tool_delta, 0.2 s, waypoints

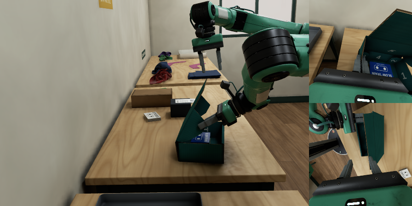R 208 192 1163, 15 99 -3, -97 15 21, 51. L 149 371 1028, -84 51 19, 22 -1 98, 2. Base. Camera 1316, -1 26 96, 100 5 0

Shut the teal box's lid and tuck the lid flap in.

R507555497497500500500 L498501501499497500498 B500500500
